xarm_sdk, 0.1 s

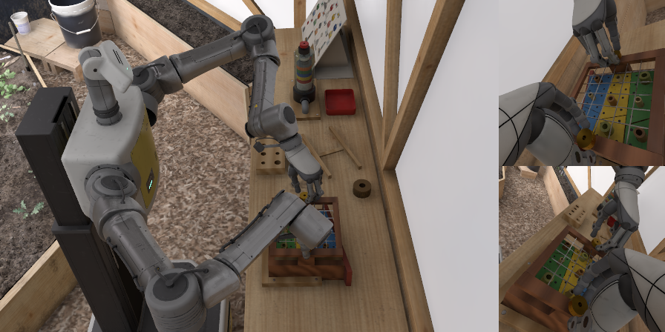R 562 -238 139, 1 -1 -100, 7 100 -1, 30, tips 15 27 134, 26 74 135, 7 74 135, -11 44 71. L 565 -47 140, -1 1 -100, -70 71 1, 30, tips 15 -28 134, 26 -74 135, 7 -74 135, -11 -43 71. Base. Camera 517 -1118 1268, -7 73 -69, 100 3 -7
right.set_servo_cartesian([562.2, -238.1, 139.1, -179.6, 0.4, 175.9])
right.set_gripper_position(248)
right.move_thumb(14.7, 27.3, 134.4)
right.move_index(26.2, 73.6, 135.1)
right.move_middle(6.7, 73.9, 135.3)
right.move_ring(-10.7, 43.6, 70.9)
left.set_servo_cartesian([565.1, -46.8, 140.1, 179.2, -0.1, -135.3])
left.set_gripper_position(249)
left.move_thumb(14.8, -27.5, 133.6)
left.move_index(25.5, -74.0, 135.2)
left.move_middle(7.2, -74.2, 135.1)
left.move_ring(-11.1, -43.5, 70.6)
base.move(0.0, 0.0, 0.0)

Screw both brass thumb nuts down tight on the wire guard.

right.set_servo_cartesian([562.7, -237.9, 138.9, -179.9, -0.1, 204.9])
right.move_thumb(15.3, 27.7, 134.5)
right.move_index(26.3, 72.8, 135.1)
right.move_middle(6.7, 73.5, 135.3)
right.move_ring(-10.7, 43.6, 71.1)
left.set_servo_cartesian([565.1, -49.6, 140.1, 179.6, 0.1, -106.3])
left.set_gripper_position(248)
left.move_thumb(15.1, -28.0, 133.6)
left.move_index(25.5, -73.1, 135.2)
left.move_middle(7.2, -74.0, 135.0)
left.move_ring(-11.1, -43.5, 70.8)
base.move(-0.1, -0.1, 0.0)
